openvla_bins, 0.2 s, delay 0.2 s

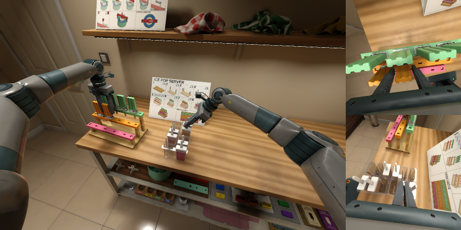R 78 57 756, -56 56 61, 26 -59 77, 5. L -392 -25 796, -2 82 57, 94 21 -28, 60. Base. Head 14 37. Camera 1491, 0 -80 -61

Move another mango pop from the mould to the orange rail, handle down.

128 128 128 128 128 128 0 136 113 115 130 131 128 119 128 128 128 128 128
